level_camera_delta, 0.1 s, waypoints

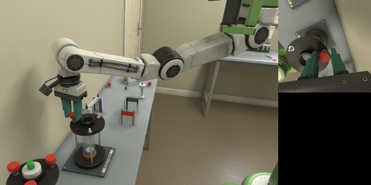R -208 417 611, 0 100 0, -93 0 37, 32. Base. Camera 619, 2 46 89, 100 -5 0

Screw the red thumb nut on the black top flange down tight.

R500499500500474500500 B500500500
